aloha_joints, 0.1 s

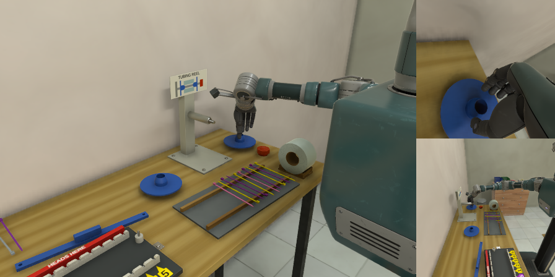R joints 72 46 -74 74 -138 80 -103, 681 -339 52, -1 1 -100, 68 -73 -1, 48, tips 16 18 124, 21 79 125, 4 81 125, -12 82 122, -27 84 109. Torso joints 627. Base. Camera -73 478 511, 69 -61 -40, -66 -75 0
[1.261, 0.796, -1.285, 1.285, -2.416, 1.398, -1.802, 0.50, 0.016, 0.018, 0.124, 0.021, 0.079, 0.125, 0.004, 0.081, 0.125, -0.012, 0.082, 0.122, -0.027, 0.084, 0.109, 0.627, 0.000, 0.000, 0.000]

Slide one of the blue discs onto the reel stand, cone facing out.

[1.241, 0.792, -1.291, 1.274, -2.424, 1.372, -1.792, 0.56, 0.015, 0.014, 0.124, 0.021, 0.081, 0.125, 0.004, 0.082, 0.125, -0.012, 0.082, 0.122, -0.027, 0.085, 0.109, 0.627, 0.000, 0.000, 0.000]
